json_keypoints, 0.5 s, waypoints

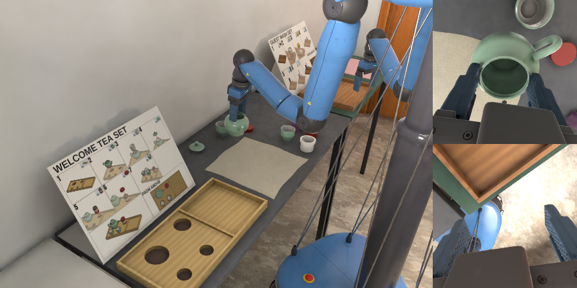R 401 -361 121, 4 -2 -100, 0 -100 2, 94. L 438 299 138, 9 2 -100, 47 -88 3, 61. Base. Camera -683 1070 863, 72 -44 -54, -51 -86 1
{"right": {"points": [396.5, -358.5, 241.1, 401.2, -303.7, 120.1, 401.2, -417.7, 122.3]}, "left": {"points": [427.5, 296.8, 257.1, 457.5, 263.0, 138.8, 419.5, 334.3, 136.4]}, "base": [0.0, 0.0, 0.000]}

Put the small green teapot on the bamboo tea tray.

{"right": {"points": [396.5, -358.6, 241.0, 401.2, -303.9, 120.0, 401.2, -417.9, 122.2]}, "left": {"points": [324.2, 416.4, 250.3, 362.9, 405.9, 131.7, 300.2, 439.1, 129.6]}, "base": [0.3, 0.0, 0.000]}
